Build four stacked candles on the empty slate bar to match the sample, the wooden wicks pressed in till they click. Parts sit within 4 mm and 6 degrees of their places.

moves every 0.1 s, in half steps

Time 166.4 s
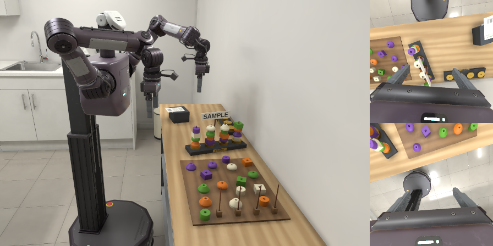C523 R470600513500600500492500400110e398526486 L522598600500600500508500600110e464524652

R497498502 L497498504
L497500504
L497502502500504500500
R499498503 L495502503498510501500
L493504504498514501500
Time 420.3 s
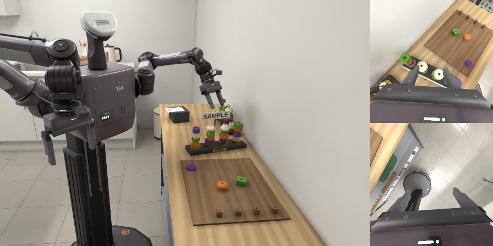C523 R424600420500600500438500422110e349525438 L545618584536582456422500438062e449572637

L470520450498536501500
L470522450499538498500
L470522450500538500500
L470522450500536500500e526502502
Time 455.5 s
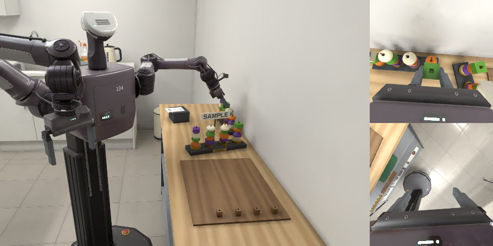C523 R424600421500600500438500422110e349525438 L565632635557582507511500401037e452575637

L496496497
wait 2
L496498500
hold
L504498500
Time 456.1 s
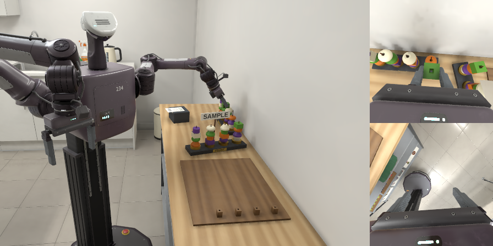C523 R424600421500600500438500422110e349525438 L565632635557582507511500401037e452575637

L517500502
L532504505
L547508506499498498500
L544512505
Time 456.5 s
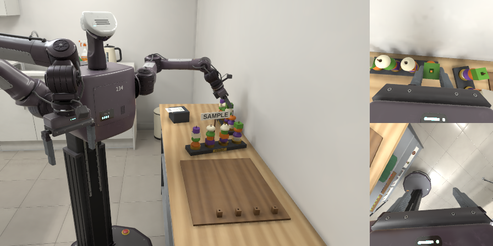C523 R424600421500600500438500422110e349525438 L572633636557582506512500401037e459575637

L530516504
L514516501502500499500
L503518501
L496528500
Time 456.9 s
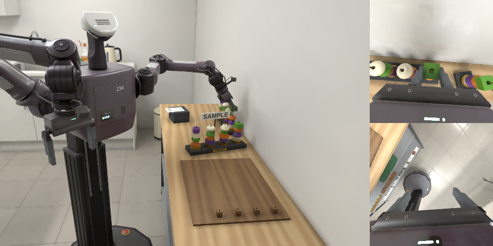C523 R424600421500600500438500422110e349525438 L577638637557582507512500401037e463575637

L496538500e503512501
L497538499
L500528500
L497514499
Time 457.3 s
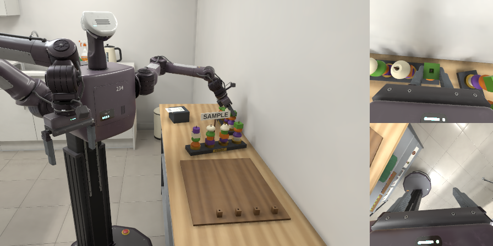C523 R424600421500600500438500422110e349525438 L577646637557582507512500401037e464577637

L495504498
hold
hold
hold
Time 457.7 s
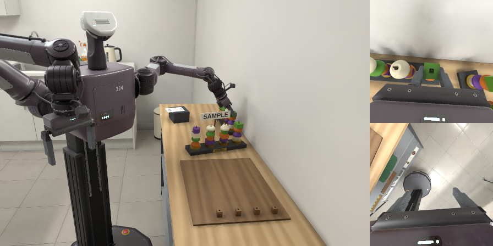C523 R424600420500600500438500422110e349525438 L577646637558581507512500401037e464577637

L497502499498500501518
hold
hold
hold
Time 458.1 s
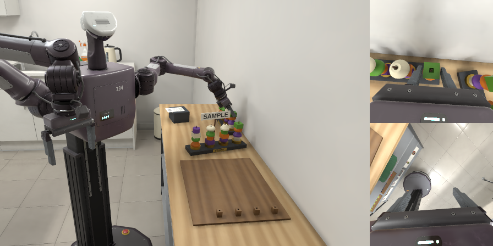C523 R424600421500600500438500422110e349525438 L577647637557582507512500401054e464577637

hold
hold
L496488500
L496474500
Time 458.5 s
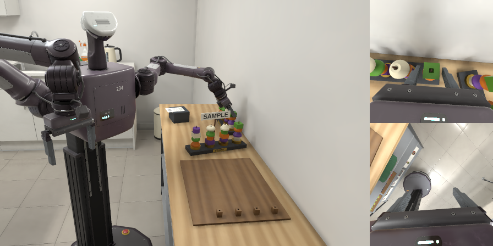C523 R424600421500600500438500422110e349525438 L577646637557582507512500401055e464577637

L492452498
L483430491e487490501
L471416482e482492501
L461414476e473492501
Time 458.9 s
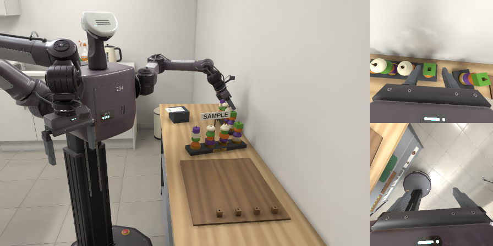C523 R424600421500600500438500422110e349526438 L574632635557582507512500401055e460575637

L456418474e475490500
L459426475
L468442479
L479464487501500502500
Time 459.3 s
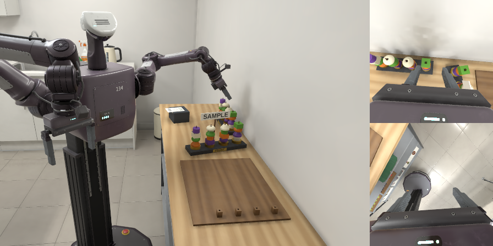C523 R424600421500600500438500422110e349525438 L566616630558582507512500401055e455573637

L487482493
L494490497
hold
hold
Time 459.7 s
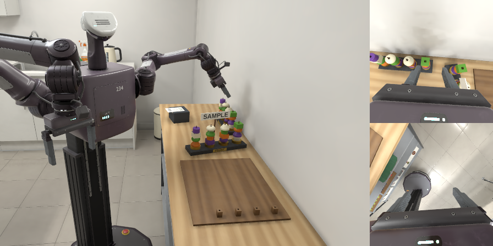C523 R424600421500600500438500422110e349525438 L565614629557582507512500401055e454572637

hold
hold
hold
hold
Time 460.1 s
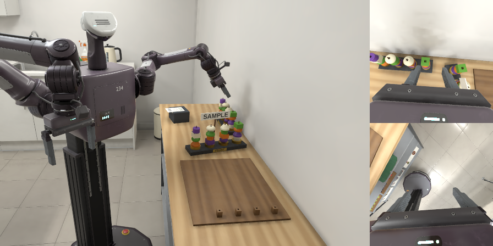C523 R424600421500600500438500422110e349525438 L565614629557582507512500401055e454572637

hold
hold
hold
hold
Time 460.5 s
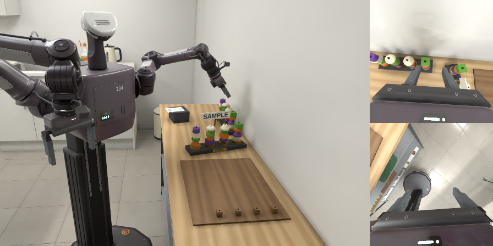C523 R424600421500600500438500422110e349525438 L565614629557582507512500401055e454572637

done
